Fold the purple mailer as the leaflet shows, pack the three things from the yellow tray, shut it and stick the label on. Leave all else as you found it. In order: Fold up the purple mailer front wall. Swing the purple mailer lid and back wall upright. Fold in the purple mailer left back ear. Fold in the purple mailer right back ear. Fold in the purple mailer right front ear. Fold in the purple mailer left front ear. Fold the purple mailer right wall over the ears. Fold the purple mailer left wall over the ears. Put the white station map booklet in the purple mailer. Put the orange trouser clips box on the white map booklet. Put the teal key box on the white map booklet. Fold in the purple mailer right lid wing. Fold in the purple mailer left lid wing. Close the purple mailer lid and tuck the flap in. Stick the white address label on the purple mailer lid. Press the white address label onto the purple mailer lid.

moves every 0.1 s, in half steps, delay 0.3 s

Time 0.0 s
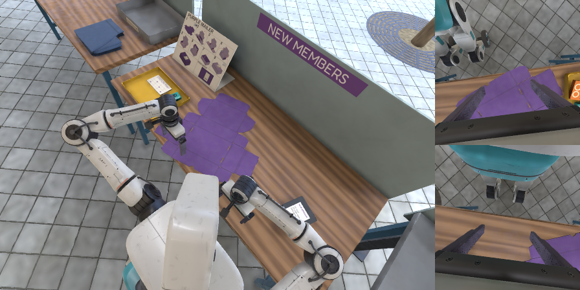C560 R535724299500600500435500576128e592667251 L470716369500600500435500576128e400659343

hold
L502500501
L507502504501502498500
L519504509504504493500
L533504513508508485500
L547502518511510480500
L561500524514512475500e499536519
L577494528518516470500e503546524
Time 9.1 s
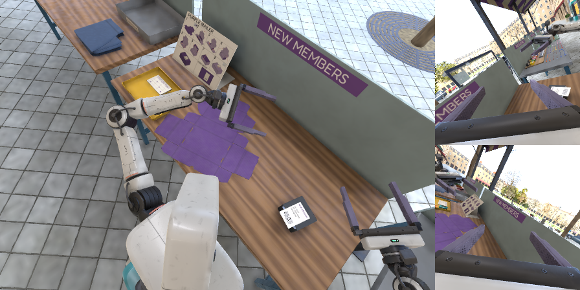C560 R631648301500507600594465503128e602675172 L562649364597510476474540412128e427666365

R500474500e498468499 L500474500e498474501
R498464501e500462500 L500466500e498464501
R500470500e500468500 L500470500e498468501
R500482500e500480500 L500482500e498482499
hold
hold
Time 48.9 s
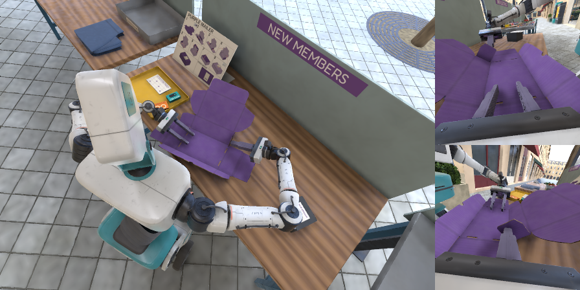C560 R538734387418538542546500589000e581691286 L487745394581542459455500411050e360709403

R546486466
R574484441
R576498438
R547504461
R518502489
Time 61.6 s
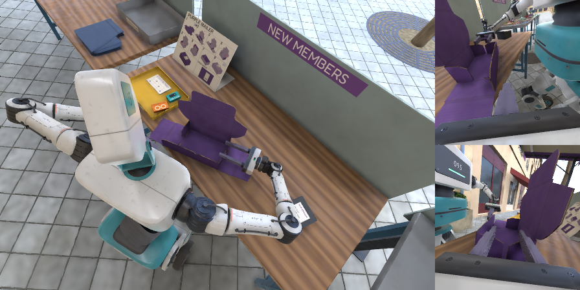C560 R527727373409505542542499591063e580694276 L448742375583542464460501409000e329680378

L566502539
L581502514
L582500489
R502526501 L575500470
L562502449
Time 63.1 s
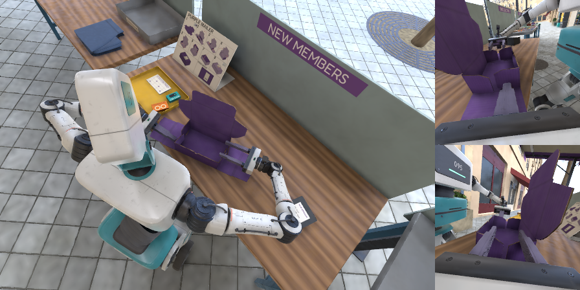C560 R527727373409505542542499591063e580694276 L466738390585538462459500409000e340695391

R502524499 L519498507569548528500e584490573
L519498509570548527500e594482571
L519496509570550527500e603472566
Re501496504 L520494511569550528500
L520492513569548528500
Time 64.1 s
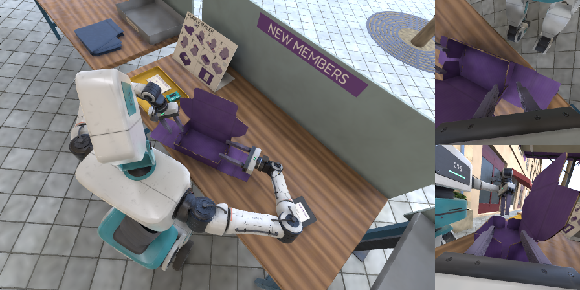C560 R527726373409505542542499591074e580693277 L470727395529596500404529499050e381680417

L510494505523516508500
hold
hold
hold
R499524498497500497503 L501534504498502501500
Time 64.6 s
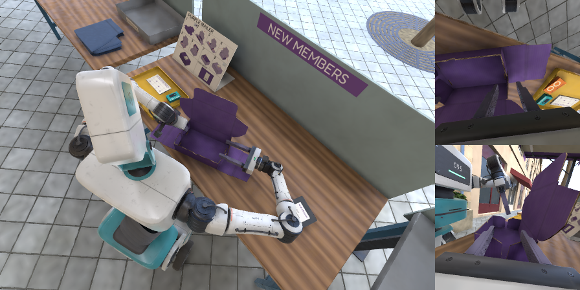C560 R528726373409505542542499591074e580693277 L475723398517591539408500540050e404669417

R499522498 L502566508500504500480
L504574505
L504564501500502500500
L506558500
L506552498498500501470
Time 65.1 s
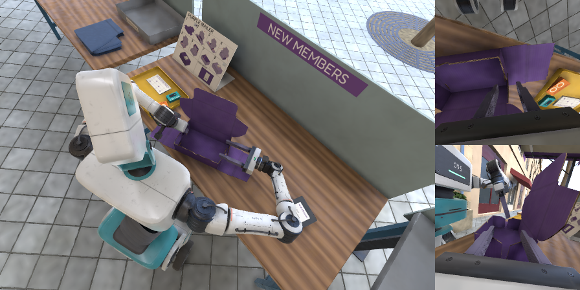C560 R528726373409505542542499591075e580693276 L475730399518591539409500542050e403673417

L504532499
L502512499500500500500
hold
R498518499
R494498500
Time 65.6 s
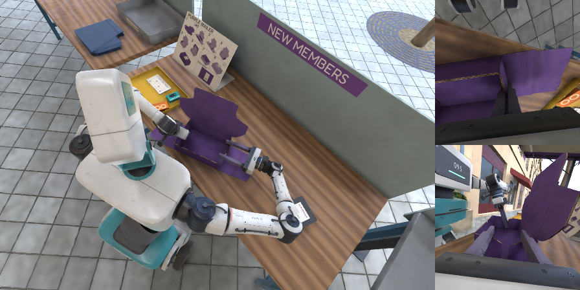C560 R528726373410505542542499591075e580693276 L477744399518591538409500542003e404680418

R498474499496500493465
R535462484493500483500
R573472466494496471460
R581494458513476452460
R576512459537452435460
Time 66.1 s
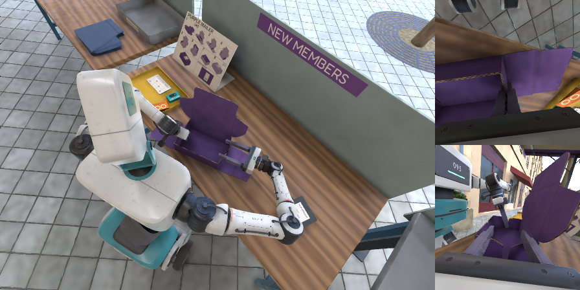C560 R527724373410507542542500591077e580692275 L477744399518591538409500542002e405680418

R574522460548440430460e507480544 L497506503498500494500
R576522459550438429469e505472532 L495506504495500489500
R579522462550438429500 L495506504494500485500
R584522465550438427500 L495506504494500487500
R586520467552438427500 L497506503496500493500
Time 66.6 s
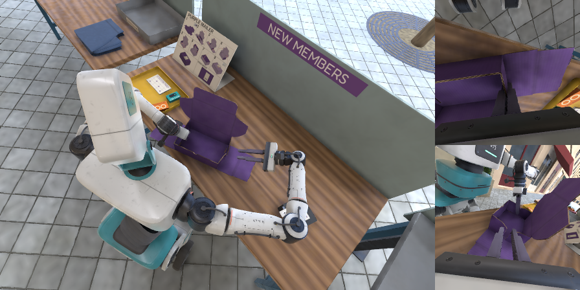C560 R547723362413544523508467594011e581685276 L477744399519591538409502542002e403681418

R583520470549440432500
R561536480537454448500
R536556489523472466500
R516574497510486483500
R501580502
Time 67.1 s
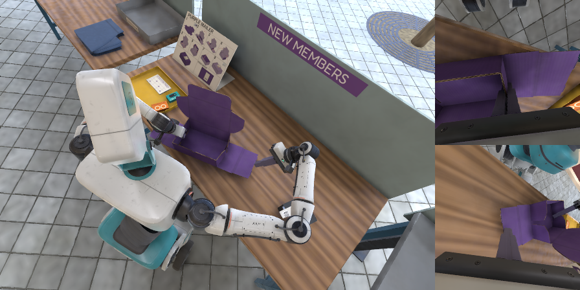C560 R570728352450585514432450553000e580680272 L476744399527590534410512542002e395683418

R497552503
R498518501
hold
hold
hold
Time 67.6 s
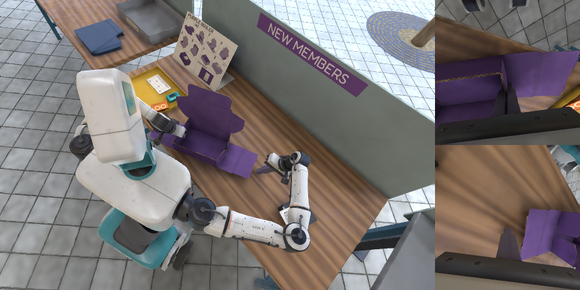C560 R574745351462591517418458538000e579683267 L476744399527590534410512542002e395682418

hold
R500498500
R499498498
hold
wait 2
R473502514
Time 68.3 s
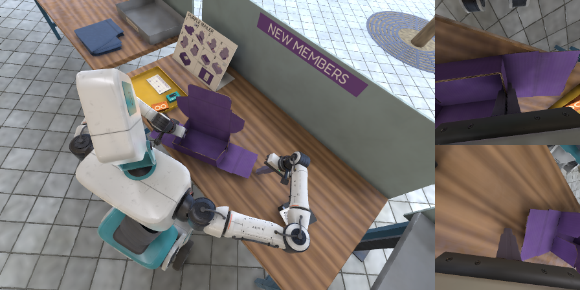C560 R574745350462591517418458538000e579683267 L476744399527590534410512542002e395682418

R447502526
R441490528
R450474523502500499520
R464456519 L500506500504500505500
R473446514501500502540 L505506496505500509500
R476444511499500502540 L507506496505502511500
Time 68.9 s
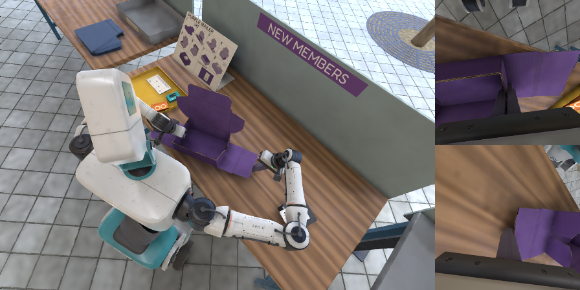C560 R565744354462591517418458539000e580683269 L476744399527590534410512542002e395682418

R474442512500498500539e501480516 L505506496505502509500
R467446516498498494500
R459456518495500491500 L502506499501500502500
R447466524492500488500
R436472531491500484500
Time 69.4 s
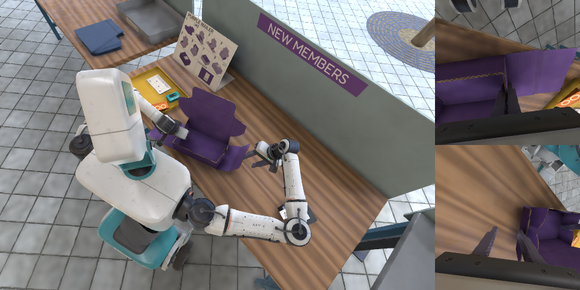C560 R558730358462591518418458538069e580680272 L476744399519591538410501543003e403680418

R436488531490500480500e497472576
R441504528489500478500
R445518526489500476500
R449528525489500476496
R456534521489500476500
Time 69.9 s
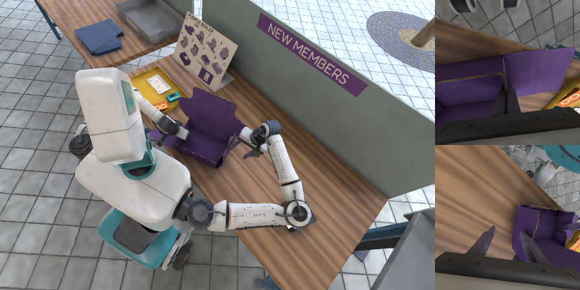C560 R543721365476596511413473541070e581674287 L476744399518591538410500543003e404680418

R460538520489500478489
R462540519494498487500
R469546515497498497483
R483552507 L502510499
R496556501501500502494e502520501 L502516499
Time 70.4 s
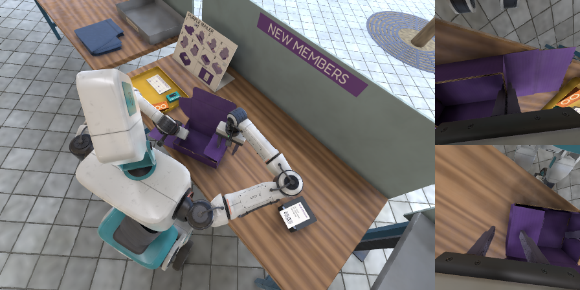C560 R530728371499600501410499543069e575669311 L476744399518591538410500543003e404680418

R506556498e505518494 L502520499
R510552497501500502484 L502524499
R515530496 L502528499
R515512494500500500490 L501530498
R519498492 L501524498
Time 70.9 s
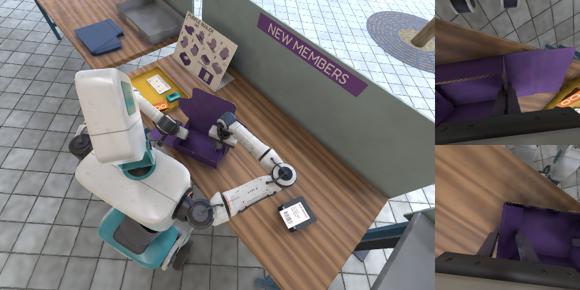C560 R526741373500600500409500542046e574673316 L477745399518591538410500543003e404681418

R521494492
R519494494
R514496498497500497490
R510498499497500497476
R508498500
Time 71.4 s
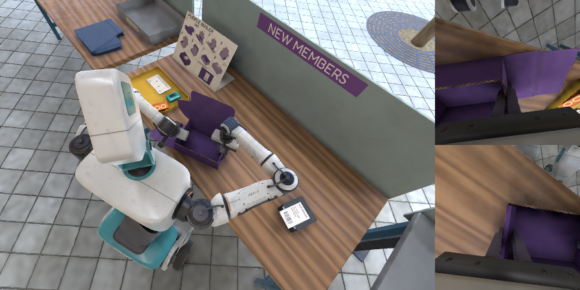C560 R528744371499600501409498542024e576675312 L477746399519590539410501543003e404682418

R501498502500500500500
R501504502
R501516502
R501524502 L494512500
R501532502 L494500500
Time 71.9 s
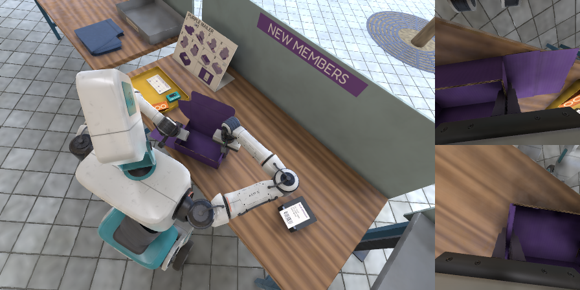C560 R530743371500600500409500542009e576675311 L477747399519590539410501543002e404682418

R501538502 L494494500
R500538500
R499536498
hold
hold
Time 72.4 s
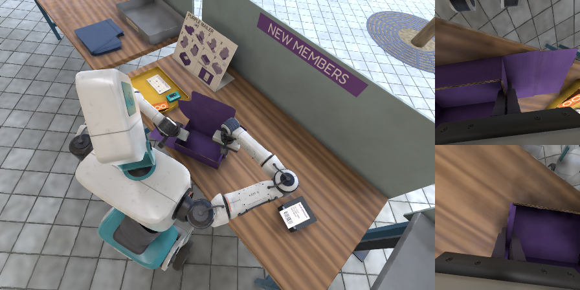C560 R530745371501600501409500542010e576676311 L477746399518590539409500542002e405681418

hold
L501502502500500500500
hold
L501500502
hold
L501502502
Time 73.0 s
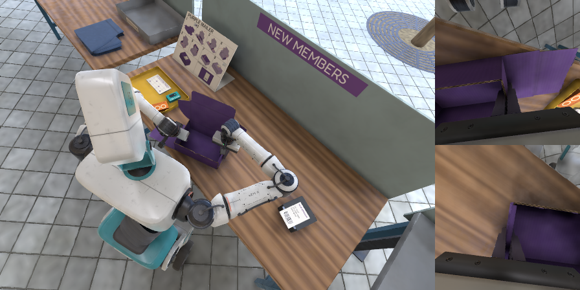C560 R530747371501600501409500542009e576676311 L477746399518590539409500542002e405681418

hold
hold
hold
hold
L501500502500500500518
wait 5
R499518498 L502478499498502501510
R499504498 L502434499
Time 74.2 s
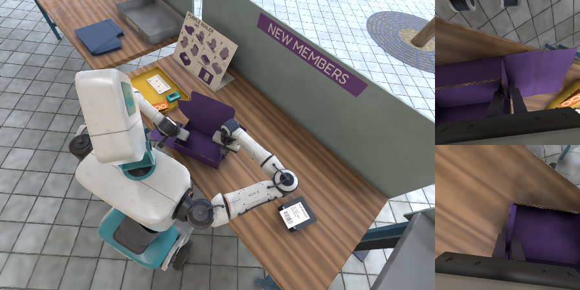C560 R530747371501600501409500542009e576676311 L477746399518590539409500542020e405681418

R500498500 L502404501
L500398500
L476426509491502498470
L437476527477504492500
R498500501501500502500 L409508539468504489500
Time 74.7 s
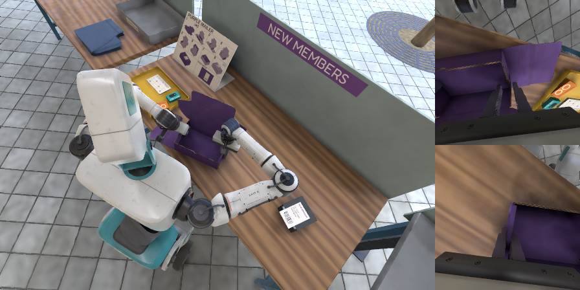C560 R530746372500600500409500542009e576676312 L477731399518590538410500543030e404675417

R500500500505500509500 L402516541465506487500
R502500499506500515500 L402514541465506487500
R501500498506500515500 L402512541466506489500
R500500500505500511500 L402512541466506489500
L403512539466506489500
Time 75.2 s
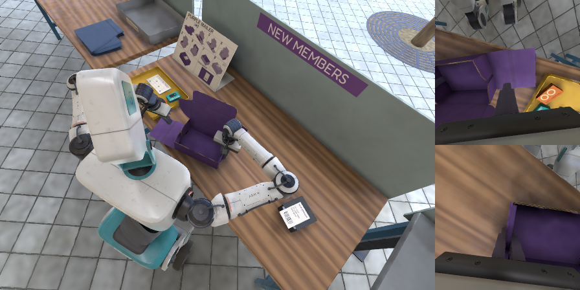C560 R530746371496600502409495542009e577677310 L457726407528595514413519545000e371678414

L422524531471504492500
L454548520482502495500
L479568508493502498500
L496576501
L503562497
